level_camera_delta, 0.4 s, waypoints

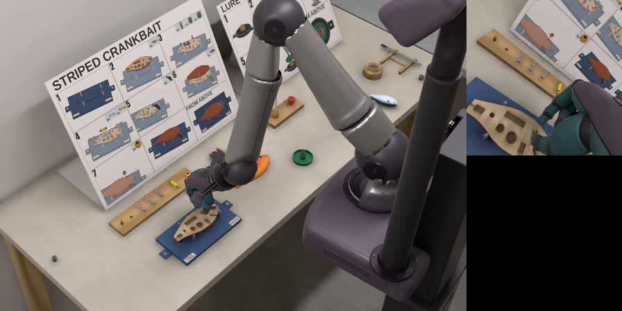R -70 1352 1149, 1 100 0, -72 1 69, 6, tips 15 32 125, 16 61 126, 7 44 72, -10 40 66, -21 39 59. Base. Camera 1408, 0 71 70, 100 -1 0

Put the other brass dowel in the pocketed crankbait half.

R500488500500500500501t500500500i500500500m499500501r500500500l500500500
